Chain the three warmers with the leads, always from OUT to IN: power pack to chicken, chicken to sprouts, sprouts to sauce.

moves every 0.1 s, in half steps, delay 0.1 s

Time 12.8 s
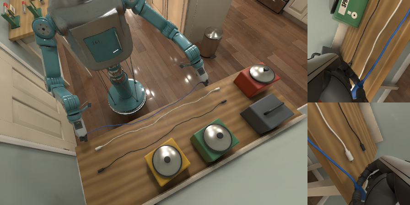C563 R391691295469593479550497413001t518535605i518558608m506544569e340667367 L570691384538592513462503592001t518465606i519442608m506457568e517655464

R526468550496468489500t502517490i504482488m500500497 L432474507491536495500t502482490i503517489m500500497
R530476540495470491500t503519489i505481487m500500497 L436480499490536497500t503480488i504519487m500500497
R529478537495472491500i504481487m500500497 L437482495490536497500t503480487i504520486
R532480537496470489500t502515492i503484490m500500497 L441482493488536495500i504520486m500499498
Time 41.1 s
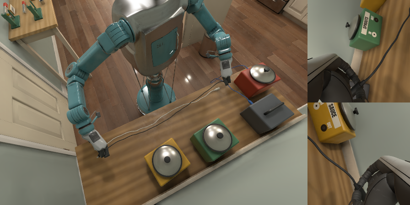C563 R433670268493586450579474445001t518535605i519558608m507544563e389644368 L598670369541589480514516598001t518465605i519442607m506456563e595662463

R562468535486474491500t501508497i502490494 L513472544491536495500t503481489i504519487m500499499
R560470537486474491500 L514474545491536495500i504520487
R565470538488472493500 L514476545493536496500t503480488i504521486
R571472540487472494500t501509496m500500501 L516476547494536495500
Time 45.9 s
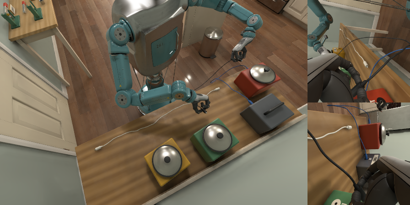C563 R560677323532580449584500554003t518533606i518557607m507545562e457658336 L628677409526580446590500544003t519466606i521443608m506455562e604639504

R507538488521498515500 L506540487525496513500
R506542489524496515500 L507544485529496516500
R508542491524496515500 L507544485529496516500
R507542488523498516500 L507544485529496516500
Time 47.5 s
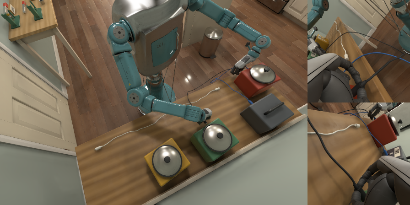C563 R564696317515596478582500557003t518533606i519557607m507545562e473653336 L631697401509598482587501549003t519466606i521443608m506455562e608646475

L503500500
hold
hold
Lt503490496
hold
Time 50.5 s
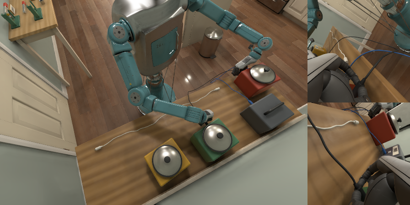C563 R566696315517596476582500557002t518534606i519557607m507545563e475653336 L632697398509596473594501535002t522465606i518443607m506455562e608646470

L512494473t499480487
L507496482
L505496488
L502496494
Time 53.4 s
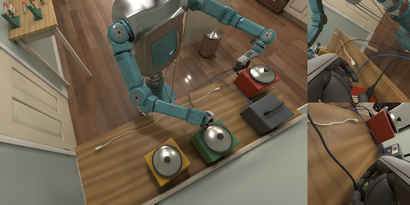C563 R567696312517596476582500557004t518533606i518558608m507545563e476651336 L631683402510595470591503540016t517474606i517432608m506456574e609642481

Rt500498499i500502499 L509466520482470506500
R500498500t500495501i499506499m500500501 L513470519481468505500
R496484505t499491500i499510499m500499505 L513472519482468506500
R493464512t499493500i499507500m500498507 L513472519482470506500
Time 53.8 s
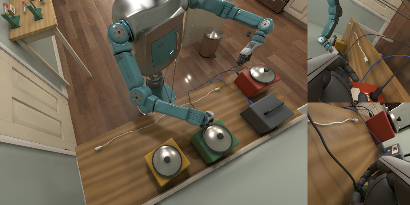C563 R567696313517596476582500558010t518529606i518563607m507545563e476651336 L634676406515591461580513559016t517474606i517432608m506456574e607640495

R483446517498500499500t499498500m500498508 L512472517482470506500
R473432517495502496500m500500506 L512474517481468505500
R452432508493506489500m500500504 L512474517481468505500
R431438495491510485500m500500503 L512474517482470506500e481472554
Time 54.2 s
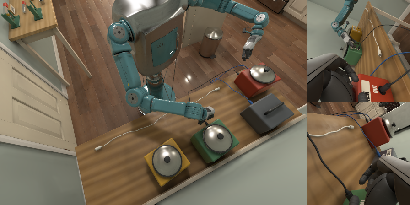C563 R563683316519594473582499557016t517525606i517568607m507543572e467651333 L637670409521586453563525573016t517474606i517432608m506456574e603637507

R418444487488512483500 L510472516482470506500e482468550
R415446484485514480500 L512472517482468506500e479468550
R413446486485514477500 L512474517482468506500e477478543
R412446485487514479500 L510476516482470506500e475490537
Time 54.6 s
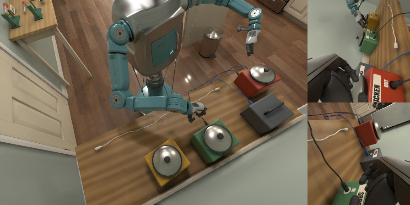C563 R548673313527589464586494550015t517525607i517568607m506543574e450652331 L639664413528581448546536581016t517474606i517432608m506456574e600631515

R413446483485514480500 L510476516482470506500e473500532
R413448483485514480500 L512476517482468506500e472504531
R413446483487514479500 L513474516483468504500e473500530
R416448483487514479500e392456533 L512474517483468504500e477490528
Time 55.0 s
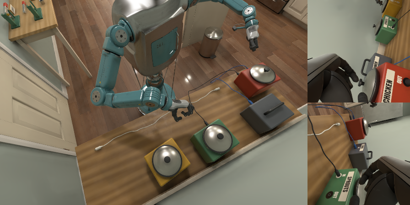C563 R527659308537578450590483541015t517525607i517568607m506543574e420646335 L642658416538575445523550584016t517474606i517432608m506456574e594630524

R433458487487510484500e418460531 L510476516483472504500e484480523
R455472492490508490500e443468523 L513482516486474504500e492462519
R469482493494506492500 L510482510487478503500e503440515
R483490496 L502484504489486501500e509436508
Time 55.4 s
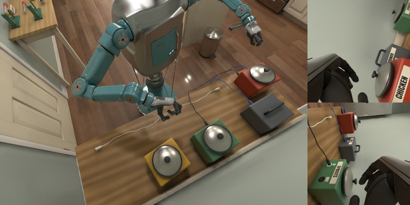C563 R515651306542569441590476536015t517525607i517568607m506543574e405638341 L645653420547570446504559580016t517474606i517432608m506456574e591622528

L499488502490490502500e509452502
L505494504495488503500e502482501
L505498504
hold
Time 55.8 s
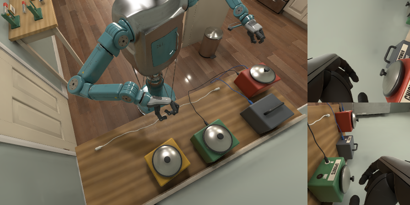C563 R513650305542568440590476535015t517525607i517568607m506543574e404638341 L646650420551567446496564577016t517474606i517432608m506456574e592617529

hold
hold
B500497497
B498487487
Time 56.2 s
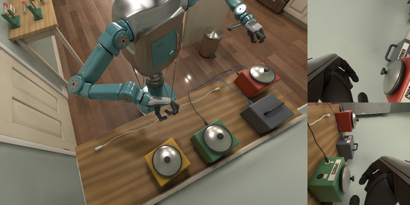C563 R513650305542568440590476535015t517525607i517568607m506543574e404638341 L646650420551567446496564577016t517474606i517432608m506456574e592617528

B496473473
B494459460
B492449451
B491446448
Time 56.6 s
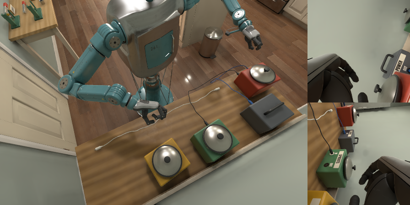C563 R488650296536568436593476526015t517525607i517568607m506543574e379638343 L631650398545567442504564577016t517474606i517432608m506456574e587617507

B491448450
B492456456
B494467467
B497482481
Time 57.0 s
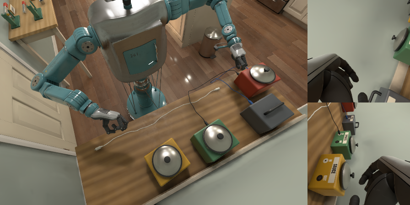C563 R447650286527568432596475513015t517525607i517568607m506543574e348638348 L603650366537567436515564576016t517474606i517432608m506456574e577617483

hold
hold
hold
hold
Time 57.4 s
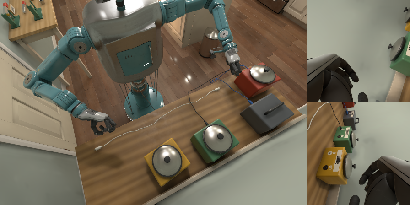C563 R442650286525568431596476511015t517525607i517568607m506543574e346638349 L600651363535567435516564575016t517474606i517432608m506456574e576617481

hold
hold
hold
hold
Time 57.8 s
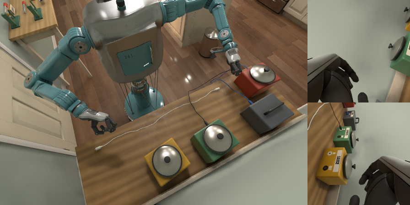C563 R442650286525568431596476511015t517525607i517568607m506543574e346638349 L600650363535567435516564575016t517474606i517432608m506456574e576617481

L496500502500502500500
L493502505501504498500
L490508512504508498500
L485512516507512498500
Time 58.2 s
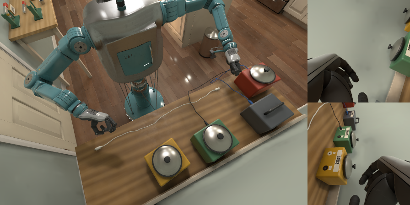C563 R442650286525568431596476511015t517525607i517568607m506543574e346638349 L599651364534568435518563575016t517474606i517432608m506456574e575618483

L481518520510512498500e485524516
L478528523514514499500e482532516
L479540529518512500500e477544515
L480548530521510499500e476552511
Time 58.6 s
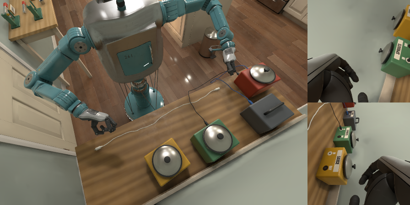C563 R442650286525568431596476511015t517525607i517568607m506543574e346638349 L594656368529573438526557578016t517474606i517432608m506456574e571625486

L483560530526506500500e474560507
L486568530531502500500e473566498
L491572526536496501500e474570491
L498572522536490501500e475574480
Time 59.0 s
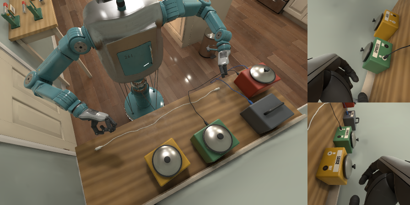C563 R442650286525568431596476511015t517525607i517568607m506543574e346638349 L591667375527582450529543586016t517474606i517432608m506456574e567635487

L504570517536482501500e476576470
L508562509534474499500e476576460
L512550502530470498500e479570449
L512538495525466497500e481566441
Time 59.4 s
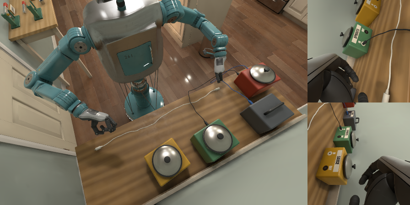C563 R442650286525568431596476511015t517525607i517568607m506543574e346638349 L592684379531593479515517597016t517474606i517432608m506456574e560655478

L513524490524462496500e482560436
L511512486518462497500e486550435
L508500484512464495500e489540437
L505494484509466495500e490532443
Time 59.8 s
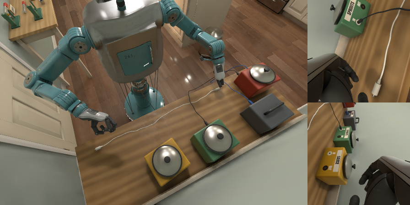C563 R442650286525568431596476511015t517525607i517568607m506543574e346638349 L595688378535594502488502599016t517474606i517432608m506456574e557666464

L504488485505468497500e492524447
L503488487503474497500e491518457
L500490490500480497500e495514468
L501492493500488497500e498508480
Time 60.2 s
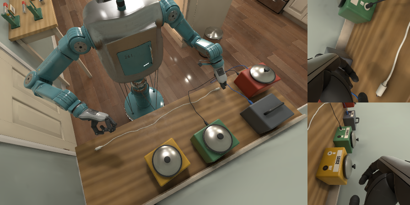C563 R442650286525568431596476511015t517525607i517568607m506543574e346638349 L595686375536592512469500595016t517474606i517432608m506456574e556669456

hold
hold
hold
hold
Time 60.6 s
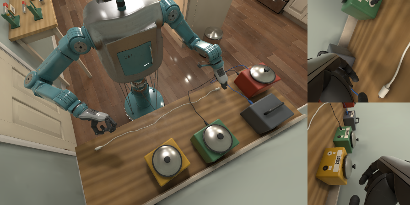C563 R442650286525568431596476511015t517525607i517568607m506543574e346638349 L595685374536592514464500593016t517474606i517432608m506456574e556670454

R491506498503508500500
R483512496507516501500
R474518494512524502500
R468520492513530500500
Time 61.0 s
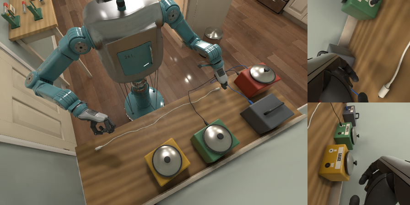C563 R438652285517572433597476500015t517525607i517568607m506543574e346640350 L595685375536592514464500593016t517474606i517432608m506456574e556670454

R465522489513534500500
R464522491514534501500
R464522491514534501500
R465522489514534501500
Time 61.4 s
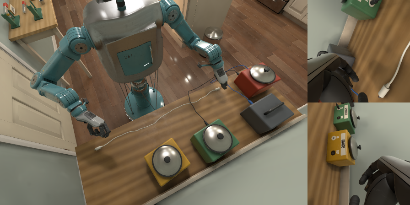C563 R430657283501578438594478473015t517525607i517568607m506543574e348645353 L595685375536592514464500593016t517474606i517432608m506456574e556670454

R465524489514534501500
R465524489514534501500
R465524489514534501500
R466524491514534501500
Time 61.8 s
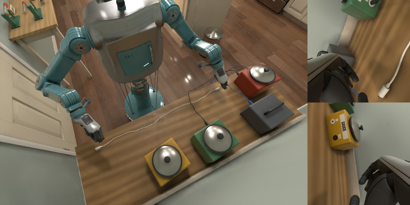C563 R422662281486585448584482449015t517525607i517568607m506543574e350649353 L595685375537592514464500593016t517474606i517432608m506456574e556670454

R466526491514534501500
R469530490514534501500
R472536490514534501500
R475544493514532501500
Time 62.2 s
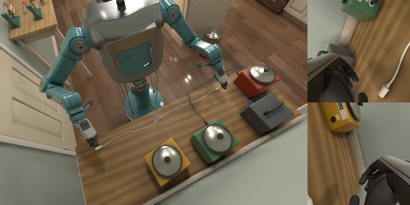C563 R415669280474589463569490428015t517525607i517568607m506543574e353652352 L595685375537592514464500593016t517474606i517432608m506456574e556670454

R482554493513532503500
R491564495513532503500
R497560495512528502500
R500548497510520500500
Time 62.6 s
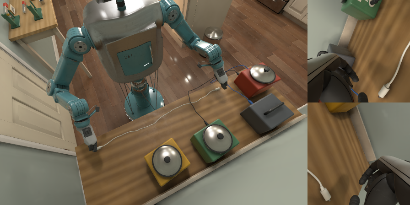C563 R412682279467592478551498414015t517525607i517568607m506543574e360658351 L595685374537592514464500593016t517474606i517432608m506456574e556670454

R501528498504512501500
hold
R500500500
hold
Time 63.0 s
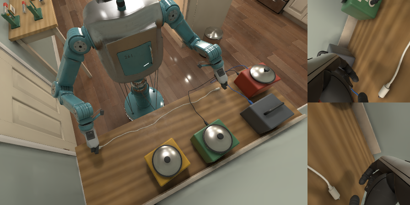C563 R412685279465592482546500411015t517525607i517568607m506543574e362660351 L595685374537592514464500593016t517474606i517432608m506456574e556670454

hold
R500522500 L500522500
R500546500 L502546501
R499564502 L500564503
R499568502 L499568502
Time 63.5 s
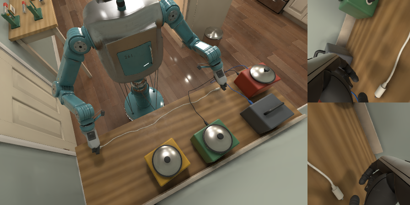C563 R412691279465592482546500411015t517525607i517568607m506543574e362662354 L596691375536592514464500593016t517474606i517432608m506456574e553672456

R497558500 L500558500500498500500
R500540500 L500540500
R500526500 L500528500
R500518500 L500518500
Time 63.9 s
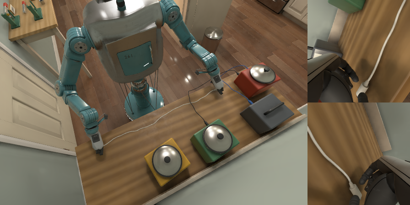C563 R412702279465592482546500411015t517525607i517568607m506543574e363664357 L596702375536592515463500593016t517474606i517432608m506456574e549673457

R500510500500500497500 L500510500
R500504500
R500502500
hold
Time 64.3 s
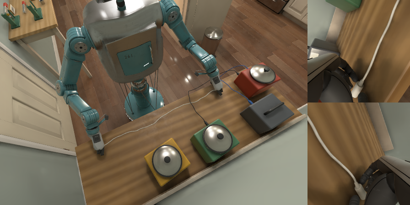C563 R412704279466592482546500411015t517525606i517568607m506543574e363665358 L596704375536592514463500593016t517474606i517432607m506456574e549674457

hold
Rt500505500i500496501 Lt500495500i500505501
L500504500
R500504500i500495500
R500504500i501495500 Li500505500
Ri501495500 Lt500499500i500505500
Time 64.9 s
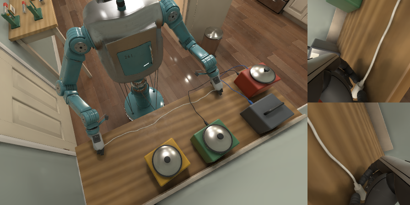C563 R412704279466592482546499411008t517530606i518564607m507543574e363665358 L596704375537592514463501593008t517470606i518436608m506456574e549674457

R500504500502500501500t500501500i500495500 L499504502t500498500i500505500
Rt500502500i500495501 Lt500497500i500505500
R499504502t500503500i500496501 Lt500497500i500505501
Ri500498501 Lt501498499i501503499
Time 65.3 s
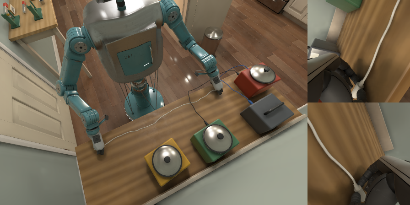C563 R412704279466592482546500411004t517532607i518559608m507543574e363665357 L596704375537592514463501593004t517468607i518441608m506456574e549674457

R499504502t501507496i501493496m500500498 L499502502t502490494i502510494m500500498
R499494502t502515491i503486491m500500497 L499494502502502501500t503481488i504517488m500500497
R500482500500498500500t503521487i504480486m500500497 L498482499500504500500t502479487i504519487m500500497
R507466498496486499500t503518490i504482488m500500497 L496466492495512496500t502483491i504517489m500500497
